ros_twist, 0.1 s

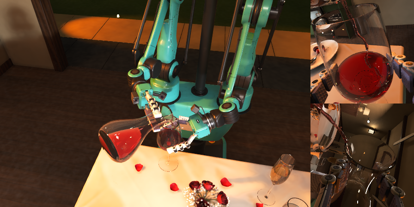R 479 -127 1061, 86 50 4, -9 6 99, 50. L 429 -101 912, 40 -86 -32, -91 -42 0, 95. Camera 1038 0 1654, -72 -17 -67, -21 98 -2

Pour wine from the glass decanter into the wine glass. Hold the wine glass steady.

right_twist: {linear: {x: 0.000, y: 0.000, z: 0.000}, angular: {x: 0.00, y: 0.00, z: 0.00}}
right_gripper: {position: 0.040}
left_twist: {linear: {x: 0.000, y: 0.000, z: 0.000}, angular: {x: 0.00, y: 0.00, z: 0.00}}
left_gripper: {position: 0.090}
